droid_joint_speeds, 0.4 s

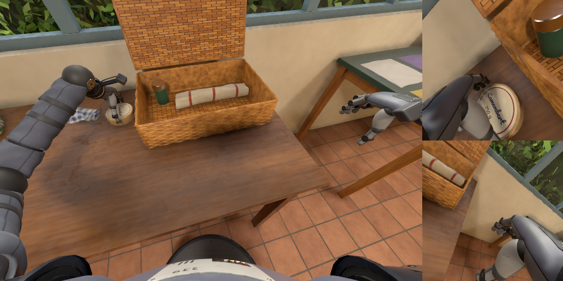R joints 8 56 29 132 62 -96 20, 430 -390 165, 17 0 -98, 98 3 17, 85, tips 15 -3 124, 21 97 125, 4 97 125, -13 97 121, -28 97 106. L joints 51 49 -38 87 43 -80 36, 634 382 36, -5 -1 -100, -96 -27 5, 96, tips 15 21 118, 21 -115 118, 4 -115 120, -13 -116 117, -28 -110 98. Torso joints 580. Base. Head 0 52. Camera 125 0 484, 62 0 -79, 0 -100 0

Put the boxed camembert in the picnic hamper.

[0.00, 0.00, 0.00, 0.00, 0.00, 0.00, 0.00, 0.11, 0.000, 0.000, 0.000, 0.000, 0.000, 0.000, 0.000, 0.000, 0.000, 0.000, 0.000, 0.000, 0.000, 0.000, 0.000, -0.05, -0.01, -0.01, -0.01, -0.03, 0.05, 0.02, 0.00, 0.000, 0.000, 0.000, 0.000, 0.000, 0.000, 0.000, 0.000, 0.000, 0.000, 0.000, 0.000, 0.000, 0.000, 0.000, 0.000, 0.000, 0.000, 0.000, 0.00, 0.00]
